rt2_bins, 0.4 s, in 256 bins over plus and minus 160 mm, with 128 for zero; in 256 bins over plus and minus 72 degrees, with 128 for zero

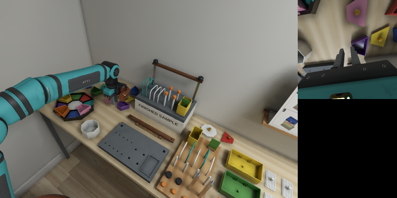R 724 -259 77, -2 -6 -100, 94 -34 0, 20. Base. Camera 45 -512 764, 73 5 -68, 13 -99 7

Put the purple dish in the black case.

0 131 120 122 131 127 120 208 128 128 128
